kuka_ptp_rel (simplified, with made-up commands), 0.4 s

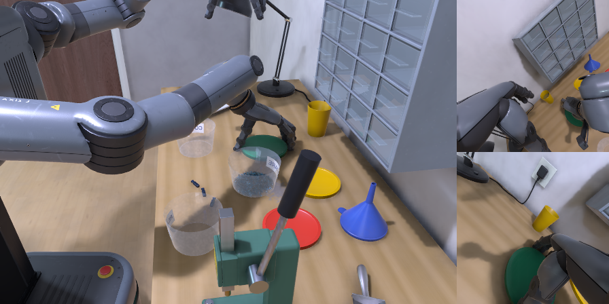R joints 78 8 -64 55 -137 64 -128, 617 190 9, 3 0 -100, 97 25 3, 96, tips 17 -25 117, 29 109 121, 6 114 120, -18 106 121. L joints 52 74 -13 120 74 -100 47, 540 272 316, 0 0 -100, -100 0 0, 96, tips 17 13 122, 29 -106 123, 6 -107 125, -18 -107 121. Torso joints 398. Camera 539 -606 491, -2 84 -54, 100 1 -1

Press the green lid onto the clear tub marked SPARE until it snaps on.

R: PTP_REL {A1 1.21, A2 2.39, A3 0.51, A4 4.15, A5 0.75, A6 1.82, A7 1.18}
R: SET_thumb({thumb_x 0.0, thumb_y 8.6, thumb_z 1.9})
R: SET_index({index_x -1.5, index_y -6.4, index_z 3.5})
R: SET_middle({middle_x 0.0, middle_y -7.4, middle_z 3.1})
R: SET_ring({ring_x 0.0, ring_y -0.9, ring_z -0.1})
L: PTP_REL {A1 -0.14, A2 0.24, A3 0.46, A4 0.58, A5 0.26, A6 -0.20, A7 0.31}
